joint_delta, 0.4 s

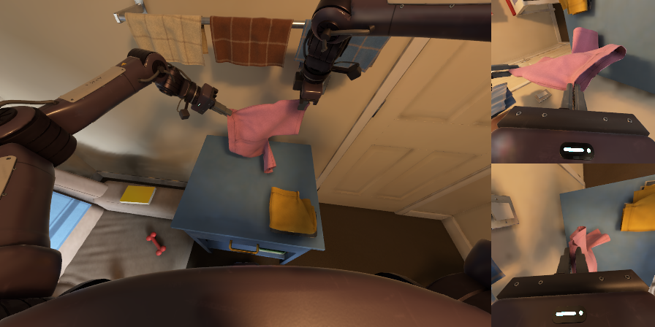R joints 135 28 -128 90 -67 20 68, 606 -194 390, 34 -6 -94, -92 16 -34, 9. L joints 90 32 -87 62 -56 39 113, 652 55 327, 8 -79 -61, 37 59 -72, 2. Torso joints 801. Base. Camera 133 -2 703, 60 -1 -80, -2 -100 0

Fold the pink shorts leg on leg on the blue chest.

R477496510525511471534496 L476527501519508495483502 B500500500
